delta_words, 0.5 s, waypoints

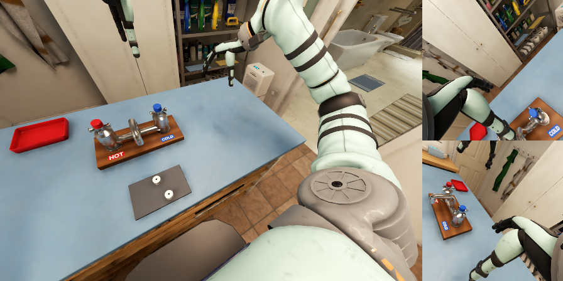R 39 228 427, -15 98 -15, -82 -4 57, 81, tips 13 -10 103, 20 89 104, 6 90 105. L -171 135 366, 0 100 0, 49 0 -87, 81, tips 13 10 103, 20 -89 104, 6 -89 105. Base. Camera 467, 6 79 61, 100 -8 0

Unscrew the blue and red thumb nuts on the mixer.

R left 88 up 21 near 13 tipaway 9 ccw 9 tipright 7t500500500i500500500m500500500 L near 1 tipaway 0t500500500i500500500m500500500 B500500500
